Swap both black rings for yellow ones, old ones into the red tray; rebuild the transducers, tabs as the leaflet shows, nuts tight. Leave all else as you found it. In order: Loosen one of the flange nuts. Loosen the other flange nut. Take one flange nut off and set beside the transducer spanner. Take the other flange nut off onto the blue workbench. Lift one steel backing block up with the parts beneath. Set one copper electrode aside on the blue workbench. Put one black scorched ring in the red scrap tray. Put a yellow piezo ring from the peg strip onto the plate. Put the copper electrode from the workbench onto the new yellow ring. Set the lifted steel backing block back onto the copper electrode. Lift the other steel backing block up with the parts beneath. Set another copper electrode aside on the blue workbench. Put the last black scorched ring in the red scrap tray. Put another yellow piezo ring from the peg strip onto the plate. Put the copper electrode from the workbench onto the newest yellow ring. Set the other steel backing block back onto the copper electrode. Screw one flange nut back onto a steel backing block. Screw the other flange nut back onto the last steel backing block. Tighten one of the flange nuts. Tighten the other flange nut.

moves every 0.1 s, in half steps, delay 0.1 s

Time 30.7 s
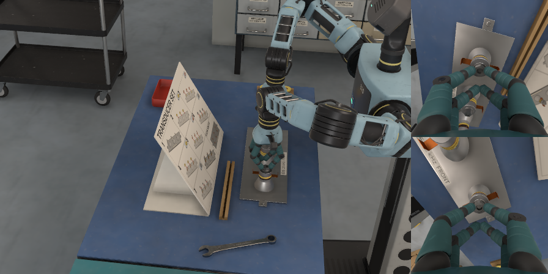C535 R561765661500600500410500543012t519486631i519514631m481508628r481495629e588688729 L551765602500600500402500478012t518515631i519486631m481494628r481507628e580687535

R478498500502340500500 L483498483500340502500
R479498493500340500500 L487498480500340502500
R480498491500346500500 L490498477498348502500
R487498492500386500500 L495498483500386500500
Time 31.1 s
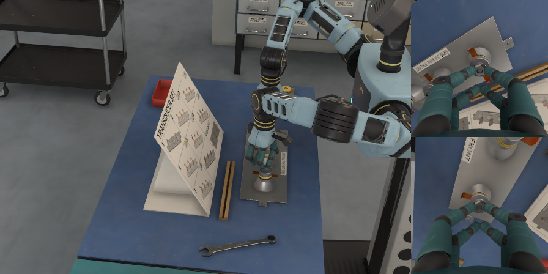C535 R557765661500600500407500462012t519486631i519514631m481508628r481495629e587689729 L548765600500600500451500413012t518515631i519486631m481494628r481507628e582684536

R493498493500430500500 L498498488500430500500
hold
hold
hold
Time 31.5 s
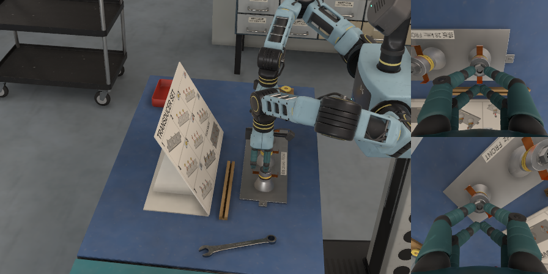C535 R555765660500600500429500429012t519486631i519515631m481508628r481495629e585690728 L547765598500600500488500401012t518514631i519486631m481494628r481507628e583682536

hold
hold
Rt500506499i500490497m500497499r500503499 L504498499500502500500t500494498i500509497m500503499r500497499
R504498501500510502500t500502500i500497499m500499500r500501500 L504498501500510500500t500498500i500503499m500501500r500499500
R509498505500548502500t500499500i500501500m500501500r500499500e505500505 L505498507500548500500t500501500i500499500m500499500r500501500
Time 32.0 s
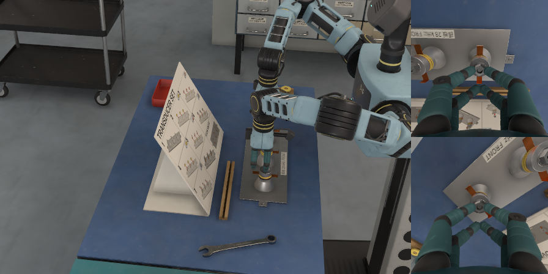C535 R555765660500600500430500429013t519486631i519515631m481508629r481495629e585690728 L547765598500600500489500401013t518515631i519486631m481494628r481507628e583682536

R515498508498592500500t500497499i500503500m500503500r500497500e510494509 L508500513500592500500t500503500i500497500m500497500r500503500e489512506
R520500509498628500500t500495500i500505500m500505500r500495500e513488508 L511500518500628500500t500505500i500496500m500495500r500505500
R523500506498648500500t500494500i500505500m500508501r500490501e515482504 L515500520500648500500t500504500
R525500504500656500500t500497501i500503500m500508502r500490502e512478498 L519500517500656500500t500502500i500497500m500494501r500505501
